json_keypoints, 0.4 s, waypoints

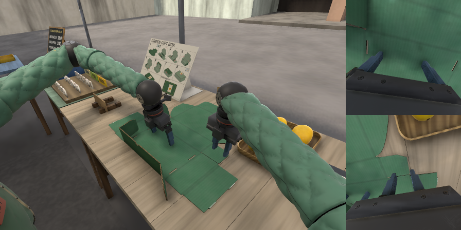R 731 -193 48, 0 10 -100, 1 -100 -10, 36. L 652 35 22, 17 0 -99, 1 -100 0, 104. Base. Camera 298 -484 513, 53 66 -53, 76 -65 -5
{"right": {"points": [731.3, -204.8, 167.4, 730.6, -165.4, 50.6, 731.1, -221.1, 45.3]}, "left": {"points": [631.4, 34.2, 140.6, 652.4, -27.3, 22.2, 651.5, 96.7, 22.5]}, "base": [0.0, 0.0, 0.000]}

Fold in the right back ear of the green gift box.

{"right": {"points": [730.1, -204.2, 167.3, 729.6, -165.1, 50.5, 730.0, -220.8, 45.2]}, "left": {"points": [630.6, 35.0, 122.0, 651.4, -26.7, 3.6, 650.6, 97.3, 3.8]}, "base": [0.0, 0.0, -0.001]}
